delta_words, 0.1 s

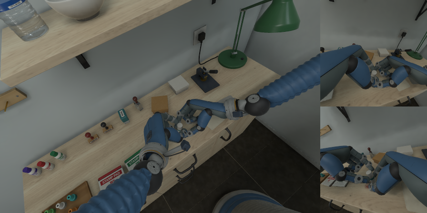R 11 649 289, -64 64 -42, -55 0 84, 14, tips 27 46 197, 28 104 200, 11 70 117, -19 65 104. L -3 601 280, 54 77 35, 54 0 -84, 15, tips 27 -46 197, 28 -104 199, 11 -70 117, -19 -65 104. Camera 1485, -12 83 54, 99 14 0

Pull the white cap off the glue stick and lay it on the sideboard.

R right 0 tipaway 0 open 2t500500501i500498501m500501502r500500502 L right 0 tipaway 0 open 3t500501501i500500501m500500502r500500502
